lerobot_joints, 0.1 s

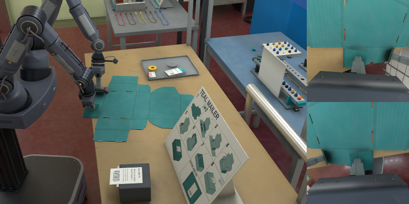R joints -19 40 -16 114 22 30 -14, 411 -83 39, -1 35 -94, 2 -94 -35, 0. L joints -26 41 -24 116 34 30 -21, 408 80 39, 1 -35 -94, 2 -94 35, 0. Torso joints 547. Base. Camera 799 -1393 977, -6 82 -56, 100 7 0
{"right_j1.pos": -19.0, "right_j2.pos": 39.8, "right_j3.pos": -16.1, "right_j4.pos": 114.1, "right_j5.pos": 22.2, "right_j6.pos": 29.7, "right_j7.pos": -14.2, "right_grip.pos": 0, "left_j1.pos": -26.2, "left_j2.pos": 40.8, "left_j3.pos": -24.3, "left_j4.pos": 115.6, "left_j5.pos": 33.8, "left_j6.pos": 30.0, "left_j7.pos": -21.3, "left_grip.pos": 0, "t1.pos": 547.1, "forward.pos": 0.0, "left.pos": 0.0, "turn_left.pos": 0.0}

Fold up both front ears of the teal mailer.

{"right_j1.pos": -18.4, "right_j2.pos": 42.8, "right_j3.pos": -14.8, "right_j4.pos": 113.9, "right_j5.pos": 24.7, "right_j6.pos": 26.8, "right_j7.pos": -16.1, "right_grip.pos": 0, "left_j1.pos": -23.9, "left_j2.pos": 43.5, "left_j3.pos": -21.2, "left_j4.pos": 115.3, "left_j5.pos": 36.1, "left_j6.pos": 27.0, "left_j7.pos": -23.3, "left_grip.pos": 0, "t1.pos": 547.5, "forward.pos": 0.0, "left.pos": 0.1, "turn_left.pos": 0.0}
